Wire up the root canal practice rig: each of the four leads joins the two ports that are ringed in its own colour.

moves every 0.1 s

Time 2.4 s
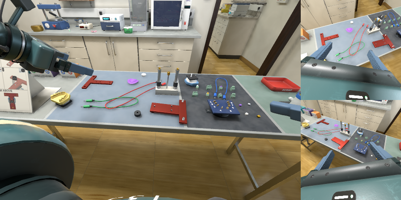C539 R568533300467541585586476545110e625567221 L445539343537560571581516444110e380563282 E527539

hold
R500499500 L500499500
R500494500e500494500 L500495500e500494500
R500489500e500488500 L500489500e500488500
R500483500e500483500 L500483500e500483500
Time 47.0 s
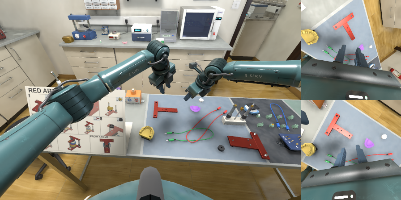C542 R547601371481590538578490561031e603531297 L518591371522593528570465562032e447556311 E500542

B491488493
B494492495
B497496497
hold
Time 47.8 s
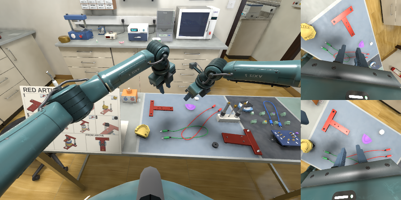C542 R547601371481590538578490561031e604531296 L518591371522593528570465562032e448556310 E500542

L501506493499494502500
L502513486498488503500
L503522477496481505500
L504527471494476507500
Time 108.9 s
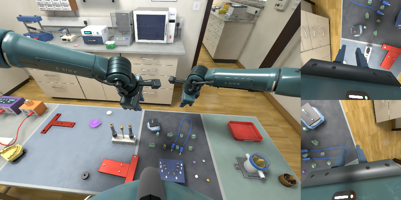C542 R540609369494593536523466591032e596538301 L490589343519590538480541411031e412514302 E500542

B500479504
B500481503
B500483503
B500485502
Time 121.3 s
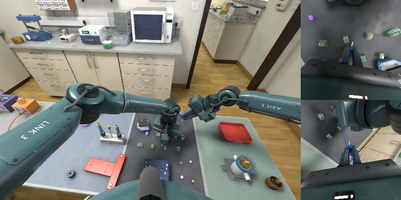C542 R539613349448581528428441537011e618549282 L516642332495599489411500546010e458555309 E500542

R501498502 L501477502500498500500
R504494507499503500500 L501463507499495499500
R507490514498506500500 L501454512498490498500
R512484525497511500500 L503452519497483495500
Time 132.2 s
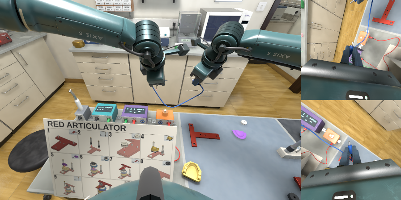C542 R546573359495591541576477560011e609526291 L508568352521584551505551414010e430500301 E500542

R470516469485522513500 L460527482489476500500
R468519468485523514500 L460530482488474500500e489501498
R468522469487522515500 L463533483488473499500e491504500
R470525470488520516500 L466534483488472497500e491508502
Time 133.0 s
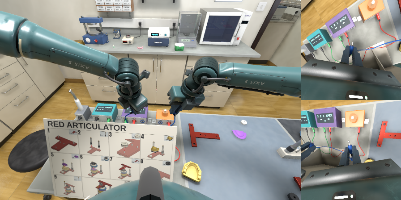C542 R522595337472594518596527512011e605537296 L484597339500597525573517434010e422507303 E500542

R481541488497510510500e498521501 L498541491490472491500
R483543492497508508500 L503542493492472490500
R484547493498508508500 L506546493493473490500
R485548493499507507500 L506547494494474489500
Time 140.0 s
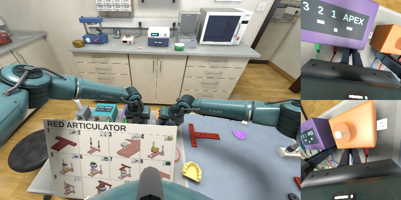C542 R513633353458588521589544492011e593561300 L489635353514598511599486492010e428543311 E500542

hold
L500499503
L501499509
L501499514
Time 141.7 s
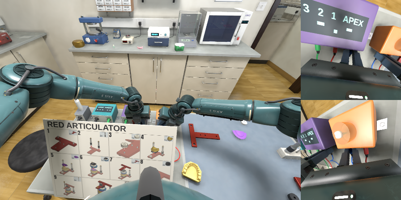C542 R513634352458588521589544492011e593560300 L489635354515598511599486492010e428543311 E500542

hold
hold
L500500497
L500499491
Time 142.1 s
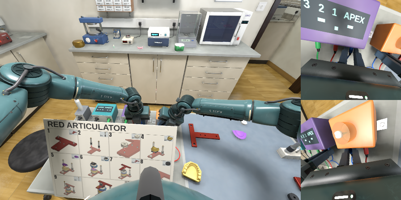C542 R513634353458588521589544492011e593560300 L489635352515598511599486492017e428542311 E500542

L499499487
L499500485
L499500488
hold
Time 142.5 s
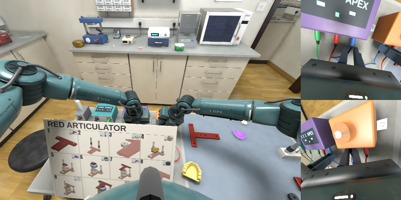C542 R513634353458588521589544492011e593560300 L489635347515598511599486492017e426540310 E500542

hold
hold
hold
L500500499500501500483
hold
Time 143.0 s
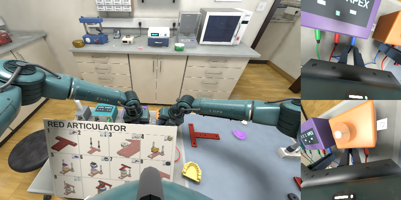C542 R513634353458588521589544492011e593560300 L489635347515598511599486492017e426540310 E500542

L500500499500500500500
hold
hold
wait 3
L501500505
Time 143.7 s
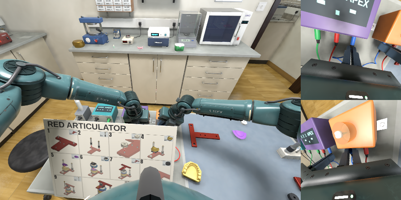C542 R513634353458588521589544492011e593560300 L489635347515598511599486492005e425540310 E500542

L501500509
L501499514
L501499519
L502499524
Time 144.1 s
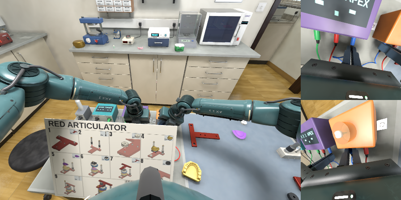C542 R513634354458588521589544492011e593560301 L489635348514599507599487491005e427542311 E500542

L502499528
hold
L501498524
L500498513
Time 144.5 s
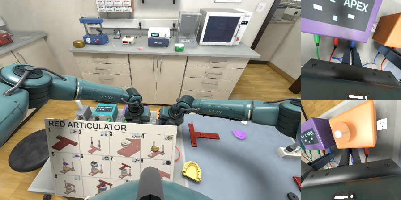C542 R513634354458588522589544492011e593560301 L489635349513599505599487491006e428543312 E500542

L500498505
L499498500
L499498498
L500498497
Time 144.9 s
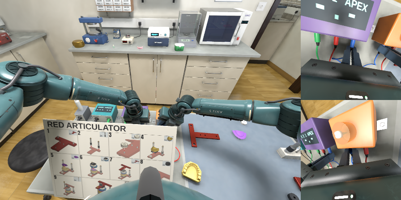C542 R513634352458588521589544492011e593560300 L489635348515598511599486491006e426541310 E500542

hold
hold
R500499499500500500521 L500499497500500500526
hold
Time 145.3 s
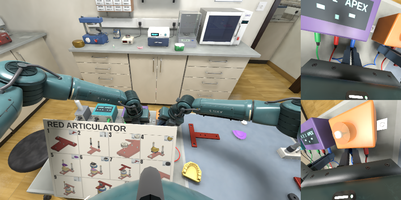C542 R513634352458588521589544492013e593560300 L489635348515598512599486492008e426541310 E500542

hold
R500500500
hold
hold
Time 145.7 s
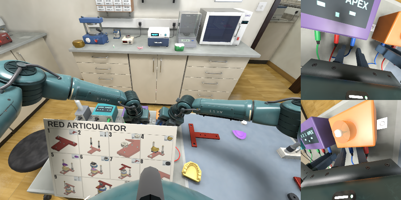C542 R513634352458588521589544492032e593560300 L489635347515598512599486492032e426541310 E500542

R500498499 L500498500
R500491498 L500491498
R500481496 L500481497
R500469493501501499500 L499469496502499500500
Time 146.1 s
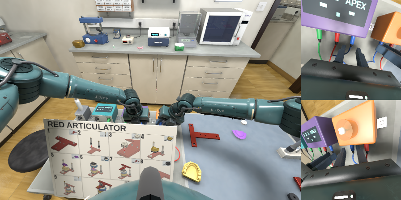C542 R513630351458588521589544492032e594558300 L489631347515598512599486492032e424538310 E500542

R500460489502502498500 L498460496503499499500e489469495
R500454487503504498500 L497454498504499499500e487468493
R500453486503504498500 L496453500505499499500e485471491
R500453487504504497500 L496454502506498498500e484471489
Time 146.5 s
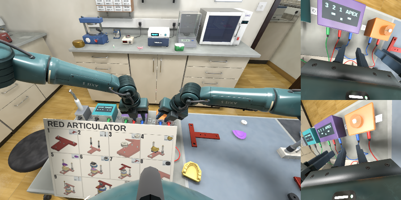C542 R513614347461588525590543490032e599548299 L488615346515597517599486492032e419525307 E500542

R500458488504504497500 L496459503506498498500
R500467490504504498500 L497467503505498499500
R500478493503503498500 L498477503504499499500
R500489497 L499489502
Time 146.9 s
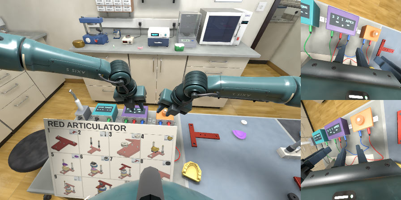C542 R513597342466588533591540487032e601541298 L486598347517595526598484493032e414517304 E500542

hold
R500500500
L500500500
hold
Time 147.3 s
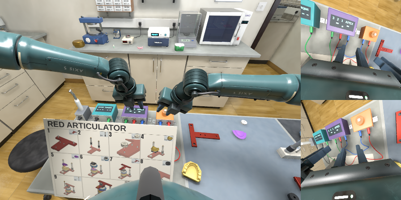C542 R513596341467588533591539487032e601541298 L486597347518595526598484493032e414516303 E500542

hold
hold
hold
hold
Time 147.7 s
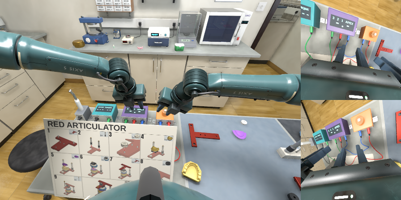C542 R513596341467588533591539487032e601541298 L486597347518595526598484493032e414516303 E500542

done
